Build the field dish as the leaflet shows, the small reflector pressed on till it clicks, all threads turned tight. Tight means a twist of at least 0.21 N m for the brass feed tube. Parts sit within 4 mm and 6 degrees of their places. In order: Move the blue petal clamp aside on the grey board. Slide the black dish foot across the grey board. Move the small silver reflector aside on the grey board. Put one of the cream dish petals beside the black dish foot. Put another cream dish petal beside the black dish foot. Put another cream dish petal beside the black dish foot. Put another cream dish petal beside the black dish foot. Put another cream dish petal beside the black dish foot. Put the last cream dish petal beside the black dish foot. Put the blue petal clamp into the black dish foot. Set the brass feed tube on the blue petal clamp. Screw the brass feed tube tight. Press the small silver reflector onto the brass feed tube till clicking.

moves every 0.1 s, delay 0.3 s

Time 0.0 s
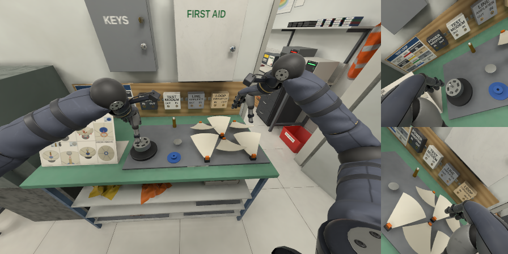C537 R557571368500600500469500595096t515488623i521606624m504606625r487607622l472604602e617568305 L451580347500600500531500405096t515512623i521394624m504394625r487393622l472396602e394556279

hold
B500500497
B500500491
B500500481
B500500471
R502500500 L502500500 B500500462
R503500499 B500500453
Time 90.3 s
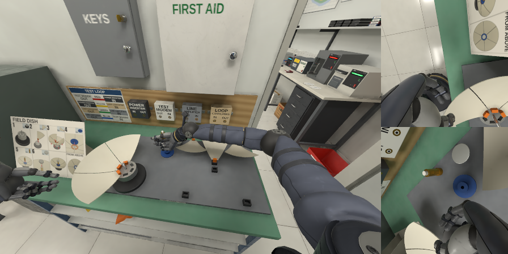C537 R460614370401511501511592537026t515527624i523567625m506567625r490540566l479539560e577577328 L382606310581550530544414524026t515474625i523432626m507433625r490460566l479461560e367570222

R556499492490506498500
R556500492490506498500
R557501492490507498500e538487472
R556501492490507498500e535486471
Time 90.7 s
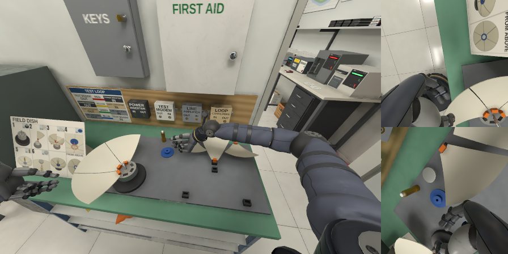C537 R484613367402517510518596521026t515527624i523567625m506567625r490540566l479539560e597574321 L382606310581550530544414524026t515474625i523432626m507433625r490460566l479461560e367570222

R556500492491507499500
R556500493491506499500
R556501493490506499500
R555500493490507499500
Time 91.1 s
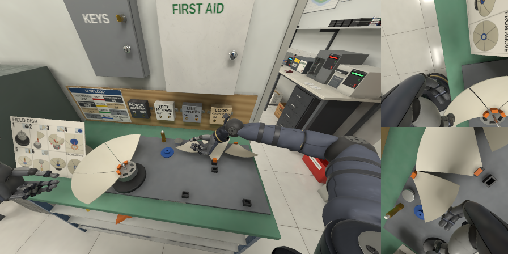C537 R508614364404521517522597505026t515527624i523567625m506567625r490540566l479539560e613569309 L382606310581550530544414524026t515474625i523432626m507433625r490460566l479461560e367570222

R555500493490507500500
R555501493490506500500
R555501493491506500500
R555502493491507500500
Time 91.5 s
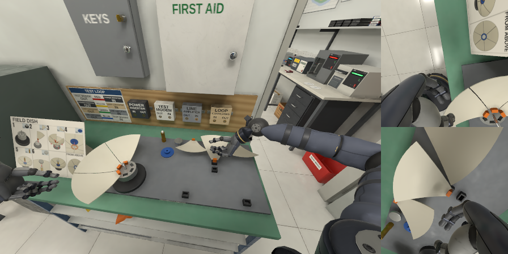C537 R532614361406526524523597489026t515527624i523567625m506567625r490540566l479539560e625564295 L382606310581550530544414524026t515474625i523432626m507433625r490460566l479461560e367570222

R555503493490507501500
R555504493490507501500
R553506493491507501500
R549509493491506501500
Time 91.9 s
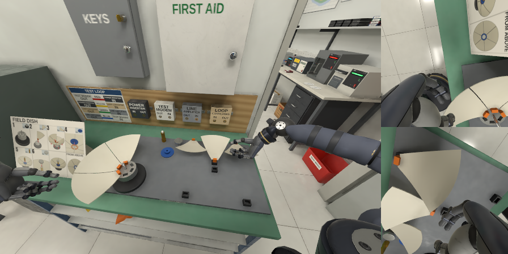C537 R557614359409529530521594473026t515527624i523567625m506567625r490540566l479539560e632559282 L382606310581550530544414524026t515474625i523432626m507433625r490460566l479461560e367570222

R537514495493505501500
R524517497495504501500
R511512499
R503505500
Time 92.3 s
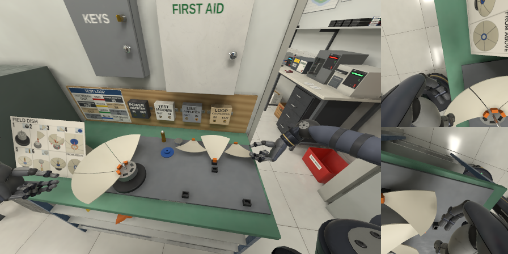C537 R580617356412532534516589458026t515527624i523567625m506567625r490540566l479539560e635556275 L382606310581550530544414524026t515474625i523432626m507433625r490460566l479461560e367570222

hold
hold
R500508499
R500516498
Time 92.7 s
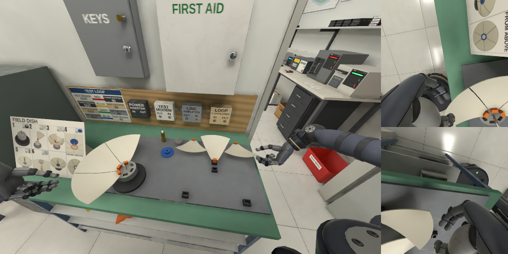C537 R586622355413533536514587453026t515527624i523567625m506567625r490540566l479539560e635556275 L382606310581550530545414524026t515474625i523432626m507433625r490460566l479461560e367570222

R500519500
R500517504
R500513510
R499511515
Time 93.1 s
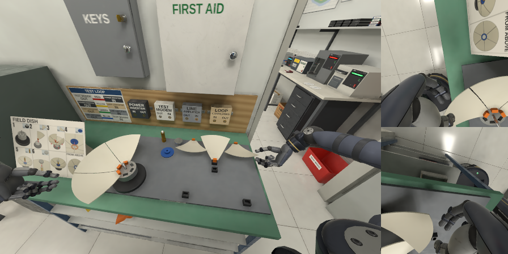C537 R586625355413533536514587453026t515527624i523567625m506567625r490540566l479539560e635556276 L382606310581550530544414524026t515474625i523432626m507433625r490460566l479461560e367570222

R499510518
R500509518t500502500i500497500m500498500
R500507514t500503500i500498500r500500499
R500505509t500502500i500498500r500501500
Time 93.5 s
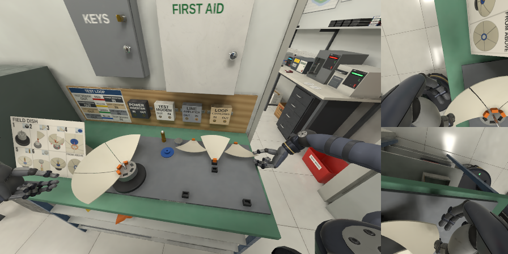C537 R586632359413533536514587453026t515527624i523567625m506567625r490540566l479539560e633559281 L382606310581550530545414524026t515474625i523432626m507433625r490460566l479461560e367570222

R499502504t500504499i500498499m500497499r500500499l500500499
R500500501t500511497i500494498m500494498r500500497l500500498
R500500500t500501500i500499500m500499500r499500500l500501500
Rt500503500i500498500m500498500r500500499l500501499
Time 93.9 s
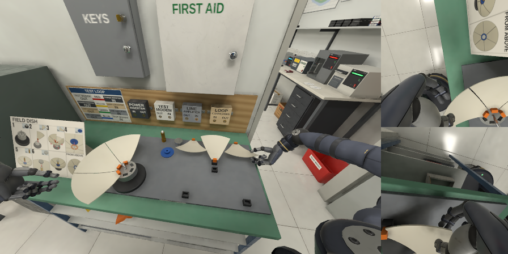C537 R586635365413533536514587453021t516529624i523565625m506565625r490540566l479539560e630563286 L382606310581550530545414524026t515474625i523432626m507433625r490460566l479461560e367570222

Rt499498502i500499501m500498501r500500502l500500501
Ri500497501m500497501
Rt500501501i500497501m500496501
Rt500504500i500496500m500495500
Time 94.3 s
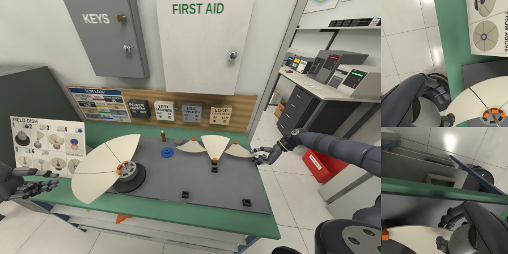C537 R586635365413533536514587453014t515534623i523562625m506562625r490540565l479539559e630563287 L382606310581550530544414524026t515474625i523432626m507433625r490460566l479461560e367570222

Ri500494500m500495500
Rt500504500i500494500m500495500
Rt500504500i500494500m500495500
hold
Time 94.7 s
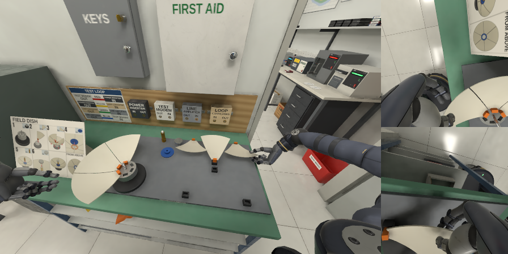C537 R586635365413533536514587453008t515535624i523558626m506557626r490540566l478539559e630563286 L382606310581550530544414524026t515474625i523432626m507433625r490460566l479461560e367570222

Rt500504498i500497498m500497498
Rt501512495i499494497m500495496r500500497l501501498
Rt502519492i498492496m499492495
Rt502519492i497491496r500500497l501500497
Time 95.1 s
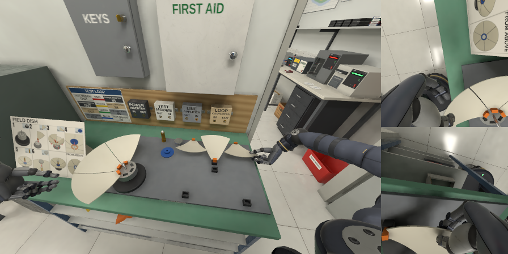C537 R586635365413533536514587453000t515538625i524553626m506553626r490540566l478539559e630563286 L382606310581550530544414524026t515474625i523432626m507433625r490460566l479461560e367570222

Rt502518493m499491496r500500497l500500498
R501498499502500501500r500500497l500500498
R502497498504500503500r500500497l500500498
R502495498504500504500r500500497l501501498
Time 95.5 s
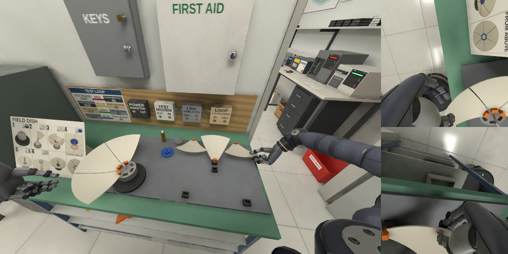C537 R586635365413533536514587453000t515540623i524552625m506552625r490540563l479540557e630563286 L382606310581550530544414524026t515474625i523432626m507433625r490460566l479461560e367570222

R502492498504500504500
R501487498504500503500r500501497l500501498
R500482498
R500475499501500501500
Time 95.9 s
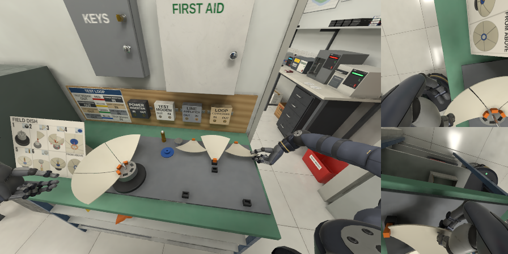C537 R586633365412528537510590457000t515539624i523552625m506552625r490540559l479540554e631563285 L382606310581550530544414524026t515474625i523432626m507433625r490460566l479461560e367570222

R500472500r499501499l500501498
R500480500
hold
Rm499493496r500502499
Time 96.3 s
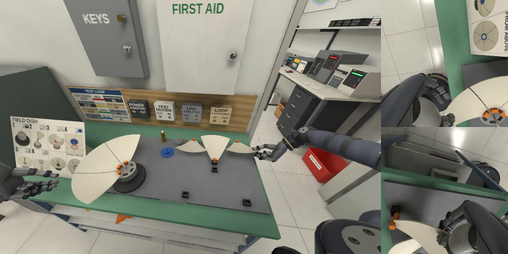C537 R586625365411525538508591460000t515539624i523552625m506551625r490541557l479541552e632560282 L382606310581550530544414524026t515474625i523432626m507433625r490460566l479461560e367570222

hold
R500497500
R497481499
R493464498501499500500
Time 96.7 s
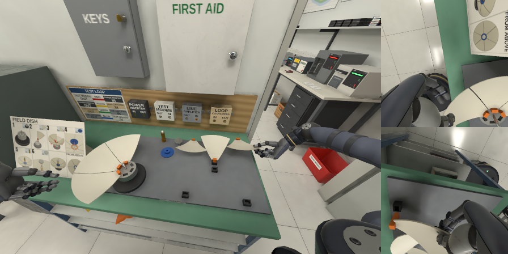C537 R586621365411525538508591460000t515539624i523552625m506551625r490542556l478542551e633559280 L382606310581550530544414524026t515474625i523432626m507433625r490460566l479461560e367570222

R482459493
R469463488500498500500
R459474485500497501500
R454485484500496501500
